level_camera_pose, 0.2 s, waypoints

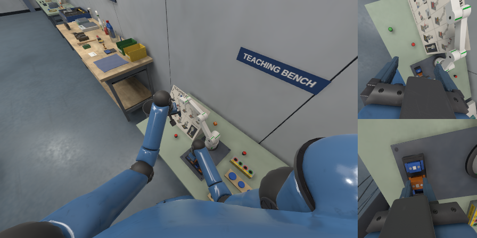R 112 896 316, 0 100 0, 75 0 66, 29. L -46 586 464, 11 94 33, 97 -17 16, 94. Base. Camera 1748, 0 80 60, 100 0 0
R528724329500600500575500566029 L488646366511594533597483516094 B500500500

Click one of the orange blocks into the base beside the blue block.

R528727329500600500575500566000
